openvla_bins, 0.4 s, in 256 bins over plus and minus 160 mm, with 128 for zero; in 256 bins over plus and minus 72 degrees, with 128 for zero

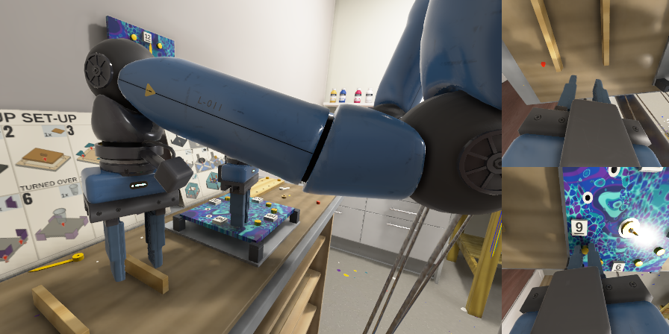R -24 110 502, -5 98 21, 31 -18 93, 13. L -146 120 303, -5 98 21, 76 -10 64, 34. Base. Camera 1136, 5 -98 -21

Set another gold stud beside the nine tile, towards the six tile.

128 137 130 128 128 128 0 128 128 128 128 128 128 91 128 128 128
